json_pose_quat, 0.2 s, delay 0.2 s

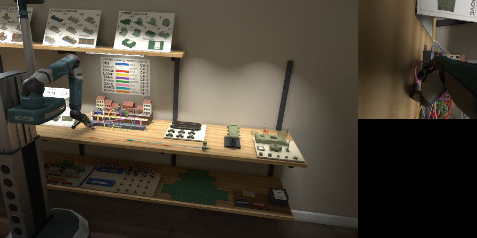R 184 457 1, 59 30 -75, -49 87 -3, 2, tips 17 34 107, 18 58 107, 7 43 74. Base. Camera 1079 -1374 822, -12 93 -35, 99 15 4
{"arm": {"position": [0.184, 0.457, 0.001], "rotation": [0.344, -0.241, 0.904, 0.076], "gripper": 0.002, "thumb": [0.017, 0.034, 0.107], "index": [0.018, 0.058, 0.107], "middle": [0.007, 0.043, 0.074]}, "base": [0.000, 0.000, 0.000]}

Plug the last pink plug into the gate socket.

{"arm": {"position": [0.186, 0.457, 0.000], "rotation": [0.387, -0.264, 0.878, 0.095], "gripper": 0.000, "thumb": [0.018, 0.040, 0.104], "index": [0.019, 0.054, 0.106], "middle": [0.007, 0.043, 0.069]}}
